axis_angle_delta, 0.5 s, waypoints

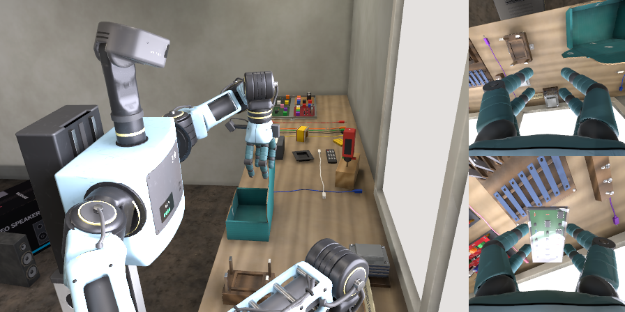R 466 -277 173, 2 -1 -100, 50 86 0, 53, tips 19 -33 131, 19 36 131, -19 35 131, -19 -34 131. L 307 188 316, 0 0 -100, 18 98 0, 40, tips 19 28 131, 19 -28 131, -19 -28 131, -19 28 131. Base. Camera 414 -719 776, -17 89 -42, 98 16 -6

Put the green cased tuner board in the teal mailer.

right position: -12.4 2.4 2.1; rotation: -0.01 0.04 1.00 30.1; gripper: 3.8; thumb: 0.0 1.0 -0.1; index: 0.0 -1.8 -0.3; middle: 0.0 -1.8 -0.3; ring: 0.0 1.7 -0.3
left position: 0.0 0.0 0.0; rotation: 0.35 -0.94 0.03 0.1; gripper: 4.1; thumb: 0.0 0.0 0.0; index: 0.0 0.0 0.0; middle: 0.0 0.0 0.0; ring: 0.0 0.0 0.0
base: 0.0 0.0 0.0
